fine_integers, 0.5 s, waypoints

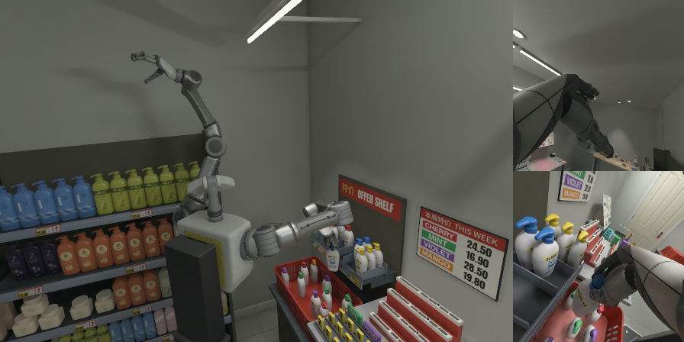R 595 -350 1044, 7 -21 -97, -58 -81 14, 17, tips 16 34 134, 26 68 136, 6 67 135, -11 47 60. L 61 357 2043, -63 76 -17, 57 30 -77, 104, tips 9 10 133, 25 -112 135, 6 -113 135, -11 -113 131. Base. Camera -729 -760 1855, 81 54 -25, 54 -84 -7
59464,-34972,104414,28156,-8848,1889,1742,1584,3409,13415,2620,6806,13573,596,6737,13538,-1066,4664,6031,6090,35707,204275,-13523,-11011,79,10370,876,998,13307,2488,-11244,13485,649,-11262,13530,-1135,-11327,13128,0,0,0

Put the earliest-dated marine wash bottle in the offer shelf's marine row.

63332,-42167,109537,22645,-18583,973,280,1684,5610,12615,2395,5554,13152,584,5750,13124,-1065,4672,6033,6035,35635,204284,-13537,-11022,81,10370,876,998,13307,2488,-11244,13485,649,-11262,13530,-1135,-11327,13128,0,8,4
